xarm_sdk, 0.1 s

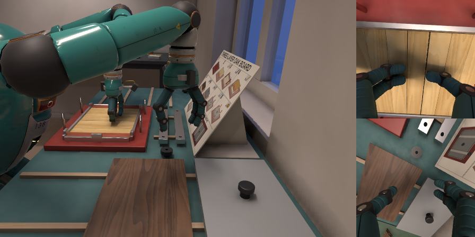R 570 -279 952, 1 -2 -100, 90 43 0, 71, tips 0 -45 145, 12 44 146, -12 44 147. L 378 2 853, 0 2 -100, -8 -100 -2, 34, tips 0 26 129, 12 -25 131, -12 -25 131. Base. Camera 492 -827 1178, 12 92 -36, 99 -12 4
right.set_servo_cartesian([569.6, -279.0, 952.2, -179.9, 1.0, 115.7])
right.set_gripper_position(482)
right.move_thumb(0.0, -44.9, 145.5)
right.move_index(11.5, 43.5, 146.3)
right.move_middle(-11.5, 43.8, 146.5)
left.set_servo_cartesian([377.7, 1.5, 853.1, -179.1, -0.1, -4.5])
left.set_gripper_position(226)
left.move_thumb(0.0, 26.1, 129.5)
left.move_index(11.5, -24.5, 130.7)
left.move_middle(-11.5, -24.5, 130.9)
base.move(0.0, 0.0, 0.0)

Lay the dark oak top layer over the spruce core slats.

right.set_servo_cartesian([565.1, -292.3, 949.2, -179.9, 1.0, 114.2])
right.set_gripper_position(481)
right.move_thumb(0.0, -45.2, 145.0)
right.move_index(11.5, 42.9, 146.6)
right.move_middle(-11.5, 44.2, 146.3)
left.set_servo_cartesian([379.0, -1.0, 868.1, -179.1, -0.1, -3.5])
left.set_gripper_position(295)
left.move_thumb(0.0, 33.1, 130.5)
left.move_index(11.5, -32.5, 130.7)
left.move_middle(-11.5, -32.5, 130.9)
base.move(0.1, 0.2, 0.0)
